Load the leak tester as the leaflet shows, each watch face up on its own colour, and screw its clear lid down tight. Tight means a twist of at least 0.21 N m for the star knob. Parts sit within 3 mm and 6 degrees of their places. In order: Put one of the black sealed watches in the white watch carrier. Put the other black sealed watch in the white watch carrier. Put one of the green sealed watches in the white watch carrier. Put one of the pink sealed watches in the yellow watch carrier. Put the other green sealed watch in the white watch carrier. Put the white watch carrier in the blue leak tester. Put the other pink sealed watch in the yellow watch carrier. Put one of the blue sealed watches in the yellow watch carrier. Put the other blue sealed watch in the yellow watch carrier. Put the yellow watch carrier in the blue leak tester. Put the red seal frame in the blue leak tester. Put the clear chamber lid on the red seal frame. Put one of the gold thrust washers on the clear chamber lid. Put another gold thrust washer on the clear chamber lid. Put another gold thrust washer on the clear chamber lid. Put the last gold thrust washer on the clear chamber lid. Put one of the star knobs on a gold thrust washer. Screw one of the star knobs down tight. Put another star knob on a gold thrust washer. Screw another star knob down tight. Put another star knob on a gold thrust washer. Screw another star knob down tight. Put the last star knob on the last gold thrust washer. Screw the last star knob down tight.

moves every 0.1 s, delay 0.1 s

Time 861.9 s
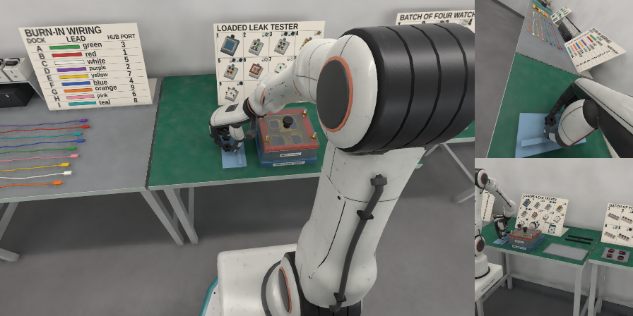C553 R495661384500600500409500542013t522542676i522591678m509561605r486558593l470556585e537533293 E494554

Ri501494500
Rt500502500i500496499
Rt500506498i501493497m500500497r500500498l500500498
Rt500511497i501490496m500499495r500500496l501500496
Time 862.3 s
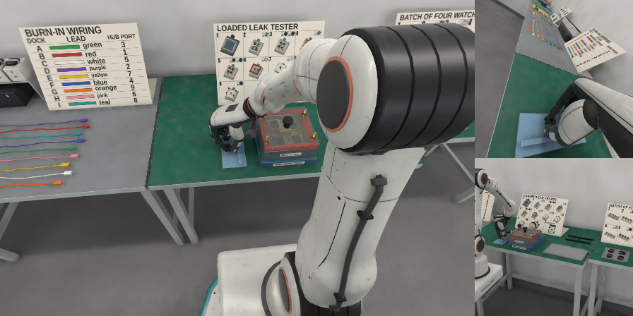C553 R495661384500600500409500542011t522542677i522588679m509562606r486558593l470556585e537533293 E494554

Rt501512497r500500496
Rt501512497i501490497m500500495r500500496l501501496
Rm500500495r500500496l501501496
Rr500501496
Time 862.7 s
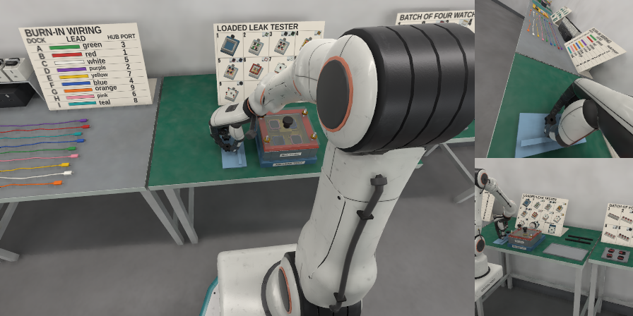C553 R495661384500600500409500542010t521543676i522587678m509561599r486557588l470556579e537533293 E494554

Rm500500496r500501496l500501497
R501495500m500500496r499501496l500501497
R501488500
R502479499m500500496r499501497l500501497
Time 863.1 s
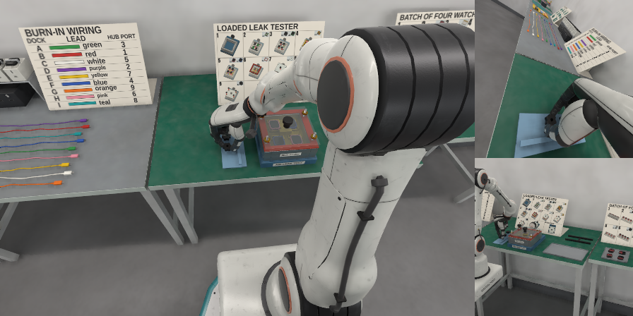C553 R495660384500600500409500542010t521543676i522587678m509561594r486558583l470558575e537533293 E494554

R505471499
R511464499500499500500m500501497r500502498l500501498
R519457498499497500500
R530456497499496500500m500502498r500502498
